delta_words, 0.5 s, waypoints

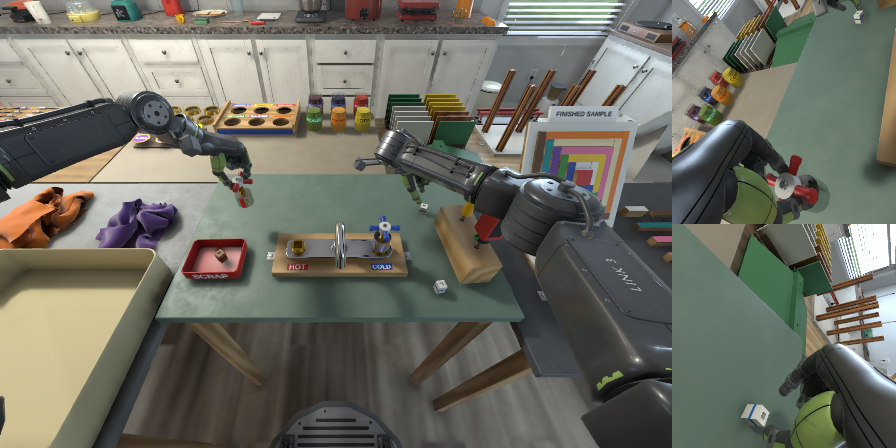R 234 485 545, 42 89 -19, 41 0 91, 20, tips 15 23 124, 15 72 126, 7 44 74, -10 40 66, -21 39 59. L -233 396 492, 0 100 1, -70 1 -71, 11, tips 15 -28 124, 15 -63 125, 7 -45 63, -10 -43 56, -22 -41 51. Base. Head 0 48. Camera 1390, 0 75 67, 100 0 0

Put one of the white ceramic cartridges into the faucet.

R right 15 down 37 near 7 tipaway 0 close 1t500500500i500500500m500500500r500500500l499500500 L up 1 close 11t501482495i503518494m500500500r500501500l500500500 B500500500
